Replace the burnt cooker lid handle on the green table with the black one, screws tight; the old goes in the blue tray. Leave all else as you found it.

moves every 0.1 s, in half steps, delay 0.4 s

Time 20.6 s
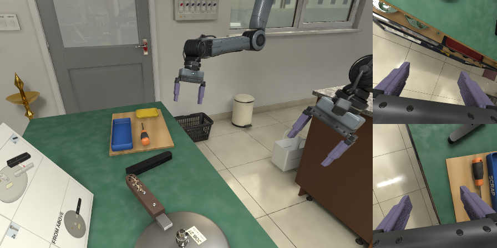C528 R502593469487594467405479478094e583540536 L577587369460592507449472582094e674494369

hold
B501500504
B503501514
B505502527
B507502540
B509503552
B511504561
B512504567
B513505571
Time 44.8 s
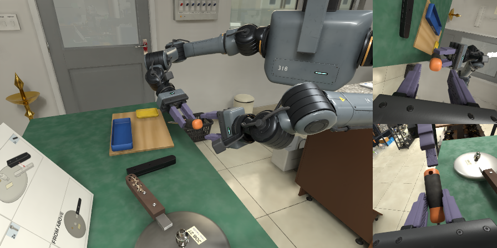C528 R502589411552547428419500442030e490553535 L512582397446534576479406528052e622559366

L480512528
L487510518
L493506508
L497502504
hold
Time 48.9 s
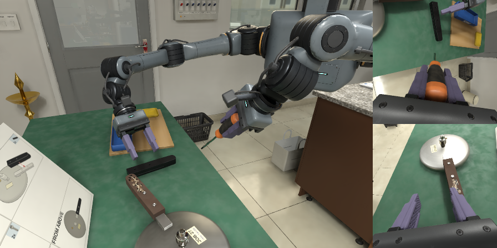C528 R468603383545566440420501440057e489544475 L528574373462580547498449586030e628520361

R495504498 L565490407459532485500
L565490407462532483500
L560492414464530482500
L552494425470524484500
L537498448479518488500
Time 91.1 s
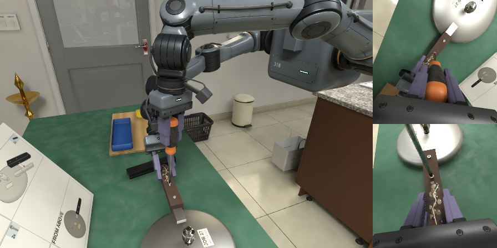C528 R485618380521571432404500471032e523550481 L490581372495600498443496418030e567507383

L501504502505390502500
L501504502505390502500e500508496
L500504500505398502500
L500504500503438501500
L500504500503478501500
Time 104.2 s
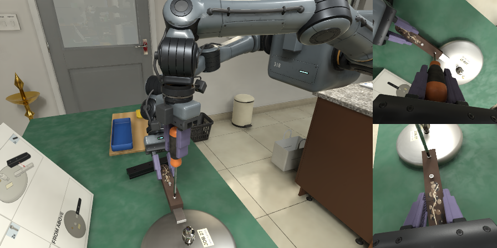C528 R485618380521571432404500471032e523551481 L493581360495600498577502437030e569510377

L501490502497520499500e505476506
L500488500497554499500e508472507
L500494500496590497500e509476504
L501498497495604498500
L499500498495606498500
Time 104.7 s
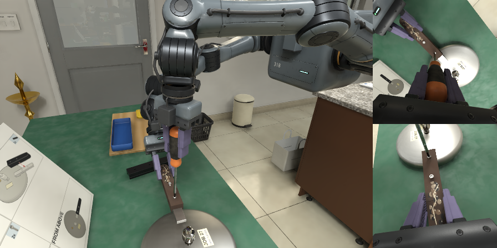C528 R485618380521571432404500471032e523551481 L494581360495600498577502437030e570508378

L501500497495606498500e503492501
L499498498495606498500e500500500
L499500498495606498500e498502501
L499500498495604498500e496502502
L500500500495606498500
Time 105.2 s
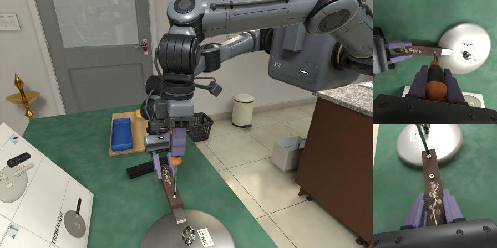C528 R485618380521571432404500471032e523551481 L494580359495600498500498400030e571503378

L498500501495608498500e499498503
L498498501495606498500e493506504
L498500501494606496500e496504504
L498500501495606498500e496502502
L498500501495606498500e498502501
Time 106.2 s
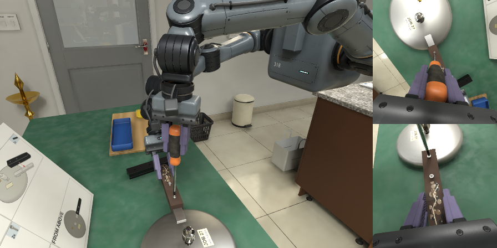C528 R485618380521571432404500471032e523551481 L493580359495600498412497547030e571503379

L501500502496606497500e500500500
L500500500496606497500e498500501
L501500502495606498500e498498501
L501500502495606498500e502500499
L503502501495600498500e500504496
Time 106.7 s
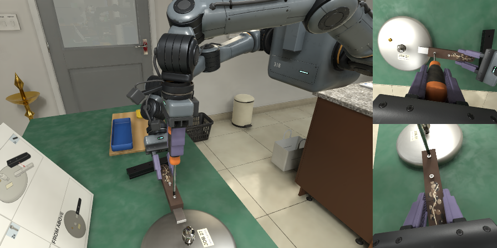C528 R485618380521571432404500471032e523551481 L493579360495600498495502600030e571503379

L500506500497562499500
L499514498499512498500
L499510498502456499500
L498506501504412503500
L500504500504394504500
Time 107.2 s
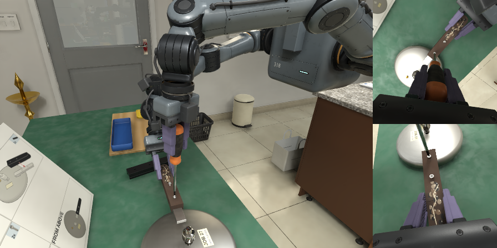C528 R485618380521571432404500471032e523551481 L493580360495600498579505561030e571503378

L499504498506392504500e497516495
L499504498506392504500e497506499
L499504498505392502500e498504501
L499504498505390502500e502502499
L500504500505390502500e504502496
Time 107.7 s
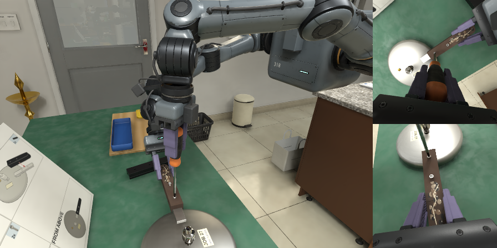C528 R485618380521571432404500471032e523551481 L493581360495600497528504596030e569508378

L500504500504392503500e504504494
L500504500504390503500e503500496
L499504498505390502500e504500498
L500504500505390502500e503504496
L500504500504390503500e505504493
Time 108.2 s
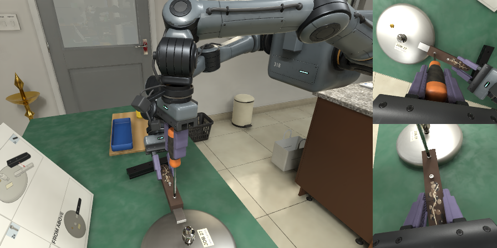C528 R485618380521571432404500471032e523551481 L493581359496600498432498573030e569508378

L500504500504390503500e504500496
L502504499506390504500e504500494
L502504499506392504500e503502492
L500504500505392502500e503502496
L500504500504390503500e503498496
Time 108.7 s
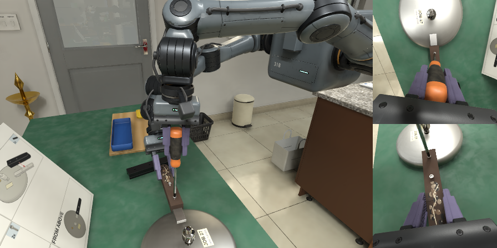C528 R485618380521571432404500471032e523551481 L493581359496600498403495477030e569508378

L501504502504390503500e503498496
L500504500505392502500e502500499
L500504500505390502500e502500499
L501504502504390503500e499500498
L499504503504390503500e501504497
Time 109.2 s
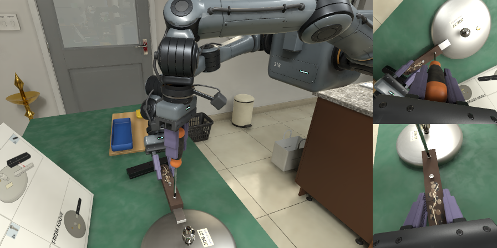C528 R485618380521571432404500471032e523551481 L494581359495600498471497404030e570508377

L500504500505398502500
L500504500503438501500
L500506500501478502500
hold
L500506500500500500500
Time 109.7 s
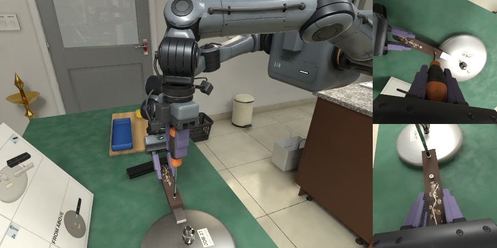C528 R485618380521571432404500471032e523551481 L493581360495600498568501427030e569509377

hold
hold
L500496500500506500500
L502490499500520500500
L502488499497554499500
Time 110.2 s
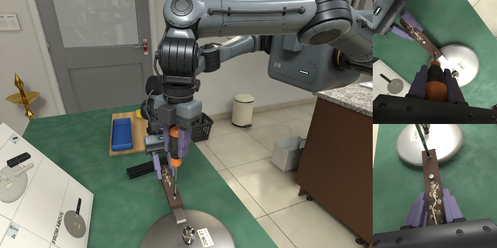C528 R485618380521571432404500471032e523551481 L493581360495600498580503440030e569509377

L500494500495588498500e505474506
L500498500495604498500
L501500497495606498500
L500500496495606498500
L499498498495606498500e500492504
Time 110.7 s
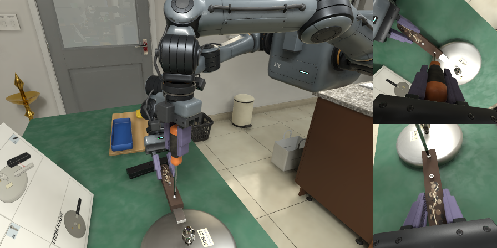C528 R485618380521571432404500471032e523551481 L494580359495600498558501419030e570506378

L499498498495606498500e500500500
L497500499495606498500e496502502
L497500499494606496500e496502506
L498500501495606498500e496500504
L498500501495606498500e500502500
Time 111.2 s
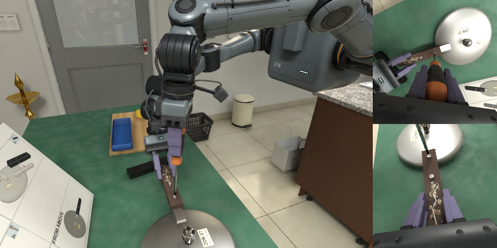C528 R485618380521571432404500471032e523551481 L494579359495600498460496408030e572503378

L500500500495606498500e497504499
L500500500495606498500e497502499
L498498501495606498500
L498498501495606498500e501496502
L498500501495608498500e496504502
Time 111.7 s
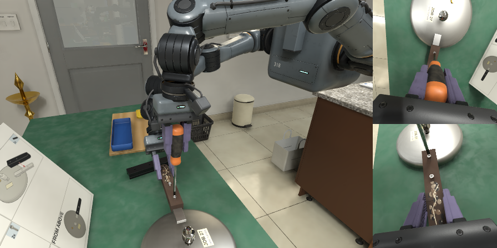C528 R485618380521571432404500471032e523551481 L493579359495600498401495487030e571503379

L500500500494608496500e496504502
L501500502494606496500e498500501
L499500503496606497500e500500500
L500500500496606497500e500500500
L500498500495606498500e502500499
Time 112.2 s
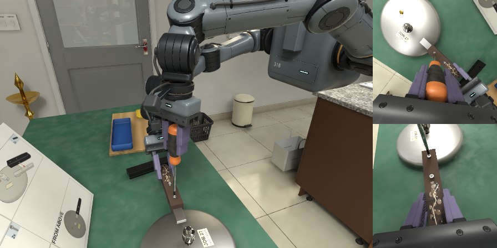C528 R485618380521571432404500471032e523551481 L493579359495600498438499579030e571503379

L501498502495606498500e502498499
L501500502496606497500e503494501
L501502502496600497500e501500497
L500508500497562499500
L499514498500512500500
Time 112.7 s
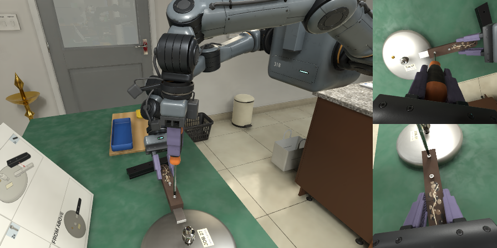C528 R485618380521571432404500471032e523551481 L493579360495600498535504593030e571503379

L499510498503456501500
L498506501503412501500
L500504500504394503500
L500504500506392504500e496518493
L499504498506392504500e498510496
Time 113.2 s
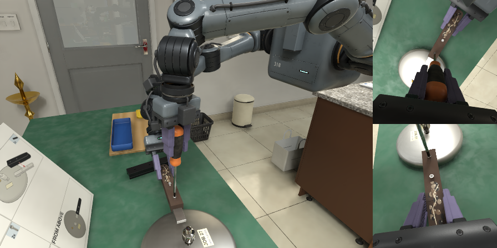C528 R485618380521571432404500471032e523550481 L493581360495600498576505564030e571504378

L499504498505390502500e500504500
L499504498505390502500e500504500
L500504500505392502500e500502500
L500504500504392503500e503500496
L500504500504390503500e503500496
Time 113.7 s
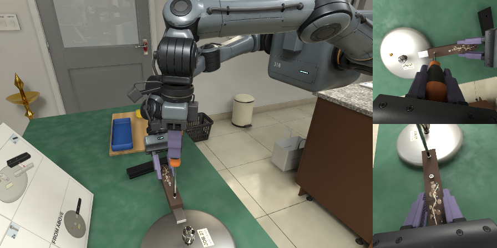C528 R485618380521571433404500471032e523551481 L493581359495600498487501599030e569508378

L502504499505390502500e503502496
L502504499505390502500e504500496
L502504499505390502500
L502504499504392503500e502502495
L502504499504392503500e506494495
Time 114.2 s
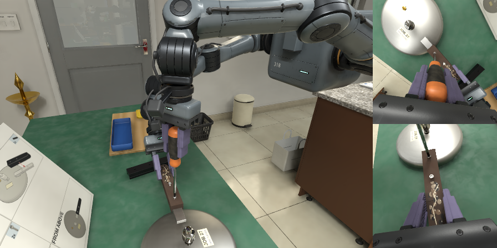C528 R485618380521571432404500471032e523551481 L493581359496600498408497538030e569508378

L502504499505390502500e504498496
L500504500505390502500e502500499
L500504500504390503500e501500497
L501504502504392503500e502504495
L500504500505392502500e502500499
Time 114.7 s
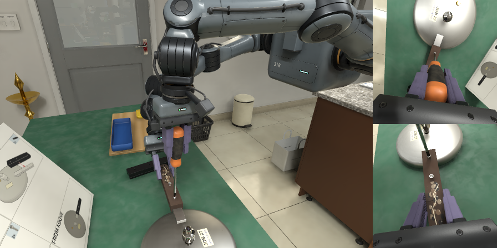C528 R485618380521571432404500471032e523551481 L493581359495600498420495440030e570508377

L500504500505390502500e504500498
L501504502504390503500e502502495
L501504502504390503500e501502497
L500504500505398502500
L500504500503438501500
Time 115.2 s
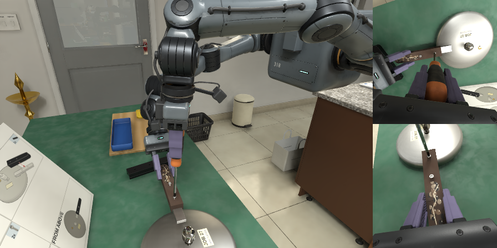C528 R485618380521571433404500471032e523551481 L494581359495600498512499401030e570508377

L500504500500478500500
L500506500500496500500
hold
L502504499
L502496499500506500500
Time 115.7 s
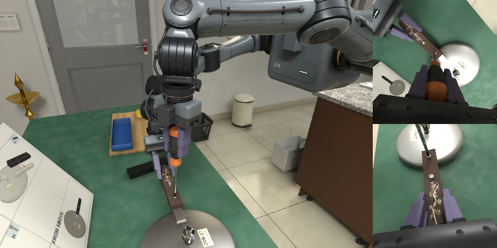C528 R485618380521571432404500471032e523551481 L493581360495600498580502440030e569509377

L503490501498520501500
L501488502497554499500e506478504
L499494498496588497500e504476509
L499498498495604498500
L499500498495606498500
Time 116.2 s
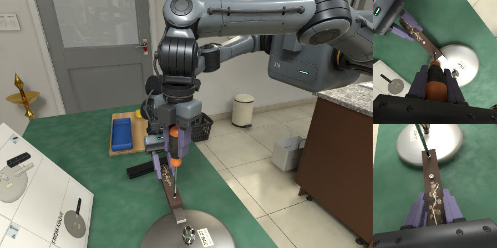C528 R485618380520571432404500471032e523551481 L494580360495600498577503437030e570508377

L501498497495606498500
L500498500495606498500e504492503
L499500498495604498500e498504501
L499500498495606498500e495502503
L497498499495606498500e496502502
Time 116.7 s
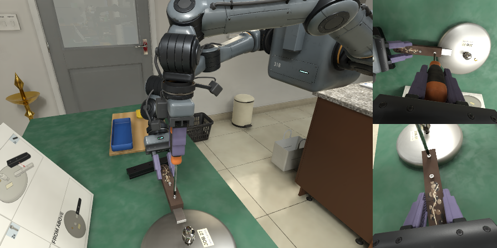C528 R485618380521571432404500471032e523551481 L494579359495600498500498400030e572502378

L497500499495606498500e496504502
L498502501495606498500e498502501
L500500500495606498500e499496503
L500498500495608498500e499498503
L498498501495606498500e498502501
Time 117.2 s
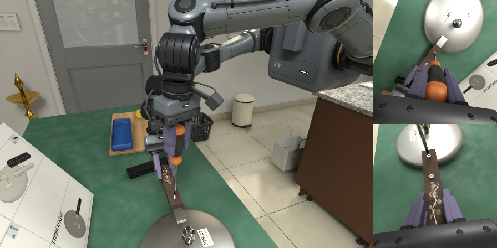C528 R485618380521571432404500471032e523551481 L493579359495600498415495448030e571503379

L498500501495606498500e496502502
L498500501495608498500e498500501
L498500501495606498500e500500500
L501500502495606498500e499502498
L501500502495606498500e500498500
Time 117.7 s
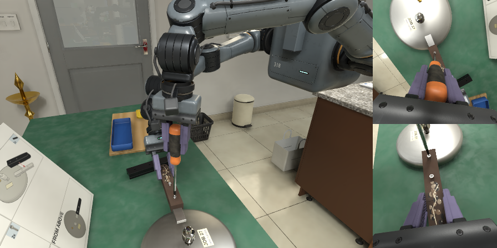C528 R485618380521571432404500471032e523551481 L493579359495600498412497547030e571503379

L500498500495606498500e501496502
L501498502495606498500e500496500
L501500502496608497500e500498500
L501500502496608497500e500500500
L500502500495600498500e500500500
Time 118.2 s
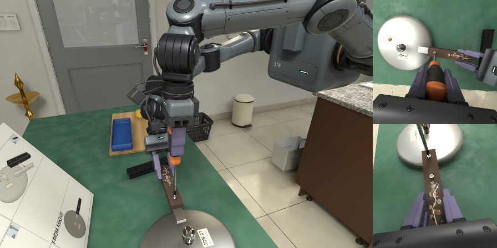C528 R485618380521571432404500471032e523551481 L493579359495600498495502600030e571503379

L500508500497560499500
L500512500500512500500
L499510498501456502500
L498506501504412503500
L499504498505394502500
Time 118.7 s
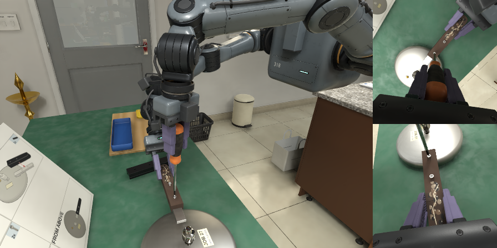C528 R485618380521571432404500471032e523551481 L493580360495600498579505561030e571503379

L499504498506392504500
L499504498506390504500e496508497
L499504498506392504500
L500504500505392502500e500502500
L499504498505392502500e504500498
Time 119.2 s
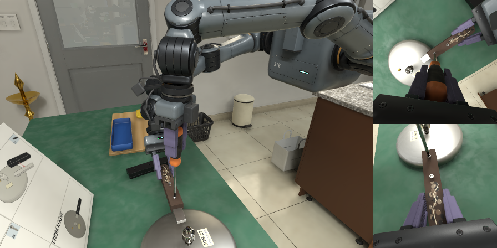C528 R485618380521571432404500471032e523551481 L493581360495600498528504596030e569508378

L500504500505390502500e503504496
L500504500505390502500e500500500
L500504500505392502500e504498498
L502504499504392503500
L502504499504390503500e504502494
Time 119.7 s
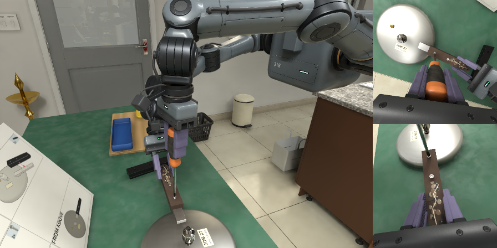C528 R485618380521571432404500471032e523551481 L493581359495600498431498573030e569508378

L502504499506390504500e504496494
L502504499506392504500e503502492
L500504500505392502500e500500500
L501504502505390502500e502498499
L501504502504390503500e503498496
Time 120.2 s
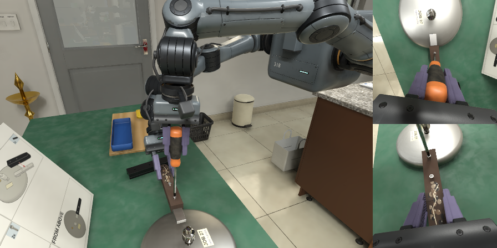C528 R485618380521571432404500471032e523551481 L493581359495600498403495477030e570508378

L501504502504392503500e502502495
L500504500505392502500e501504497
L500504500505390502500e502502499
L501504502505390502500e504498498
L501504502504392503500
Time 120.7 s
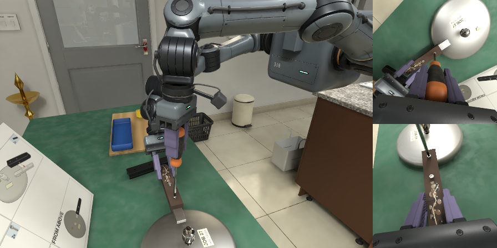C528 R485618380521571432404500471032e523551481 L494581359495600498471496404030e570508377

L500504500505400502500e497508499
L500504500503436501500
L500504500500478500500
L500506500500496500500
hold
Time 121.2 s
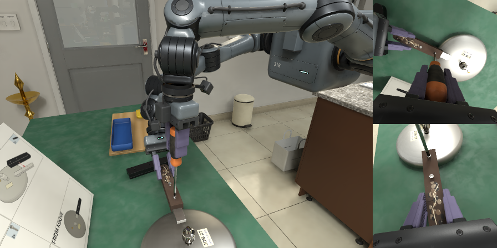C528 R485618380521571432404500471032e523551481 L494581360495600498567501426030e570508377

L500504500
L503496501500506500500
L503490501498520501500
L502488499497554499500
L499494498496590497500
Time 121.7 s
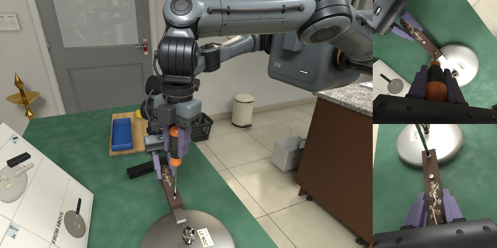C528 R485618380520571432404500471032e523551481 L493581360495600498580502440030e569508377

L499498498495604498500
L500500500495606498500
L501500497495606498500
L499500498495606498500e500492504
L499498498495606498500e498502501
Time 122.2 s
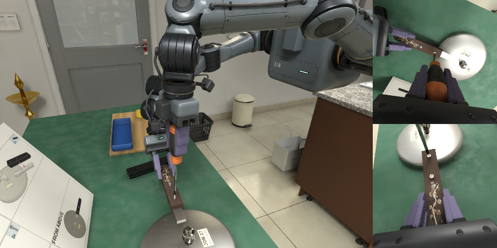C528 R485618380521571432404500471032e523551481 L494579360495600498531500405030e571505378

L497500499495606498500
L499500498494606496500e498498505
L500498500494606496500e498506501
L497498499495606498500
L497500499495606498500e499500503
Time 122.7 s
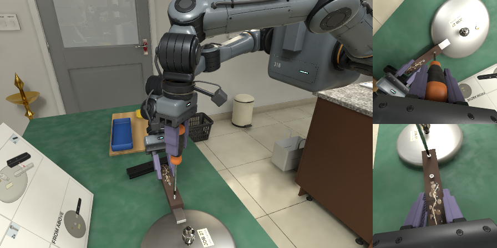C528 R485618380521571432404500471032e523551481 L493579359495600498434495425030e572502379

L498500501495606498500e497506499
L498500501495606498500e497504499
L498500501495606498500e496500502
L499500503495606498500e496500502
L501498502495606498500e498498501
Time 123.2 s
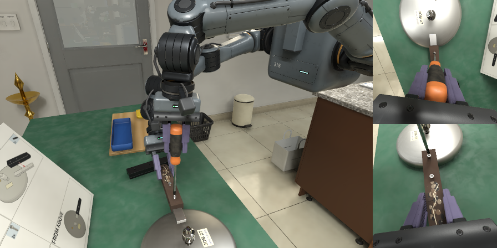C528 R485618380521571433404500471032e523551481 L493579359495600498402496518030e571503379

L501500502496606497500e499498503
L500500500496606497500e499498503
L498500501495606498500e500500500
L501498502495608498500e500500500
L503500501495608498500e499500498
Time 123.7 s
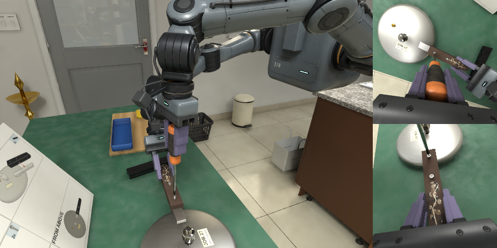C528 R485618380521571432404500471032e523551481 L493579359495600498465500594030e571503379

L501500502495606498500e501500497
L501502502495598498500e499500498
L500508500497562499500
L499514498500514500500
L499510498503456501500
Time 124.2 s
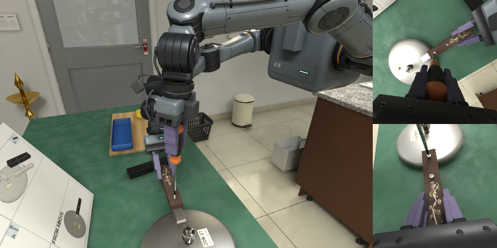C528 R485618380521571432404500471032e523551481 L493579360495600498562505578030e571503379

L498506501504412503500
L498504501505394502500
L499504498505392502500
L499504498506390504500e498508496
L499504498506390504500e504498496
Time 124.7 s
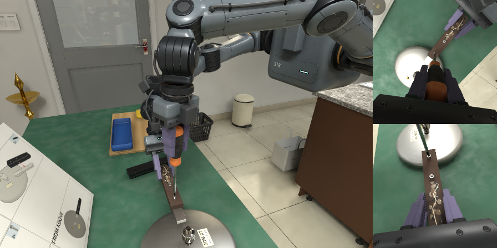C528 R485618380521571432404500471032e523551481 L493581360495600497556505583030e570505378

L500504500505390502500e504498498
L500504500504392503500e501500497
L500504500504392503500e501502497
L501504497505390502500e503504496
L502504499505390502500e503500496
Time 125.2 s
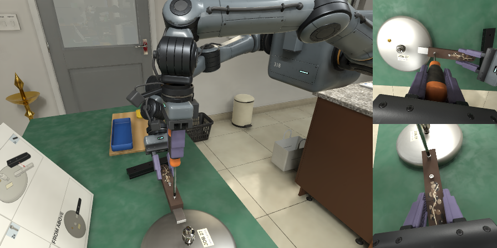C528 R485618380521571432404500471032e523551481 L493581359495600498457500590030e569508379

L500504500505392502500e503500496
L500504500505390502500e503502496
L502504499504390503500e503500496
L502504499504390503500e504502494
L502504499505390502500e504500496
